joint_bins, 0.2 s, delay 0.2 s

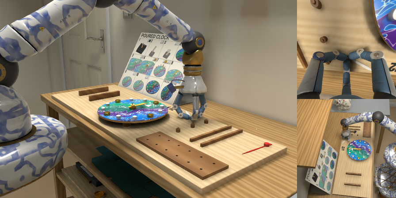R joints 7 50 -6 74 -1 58 -70, 603 -128 18, -6 -9 -99, 50 86 -11, 9, tips 0 -9 131, 13 8 132, -12 7 132. Torso joints 491. Base. Camera -52 -783 355, 57 78 -28, 81 -59 -1

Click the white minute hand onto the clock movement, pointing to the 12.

128 125 128 127 128 132 128 0 128 129 128 127 127 128 129 128 128 128 128 128 128
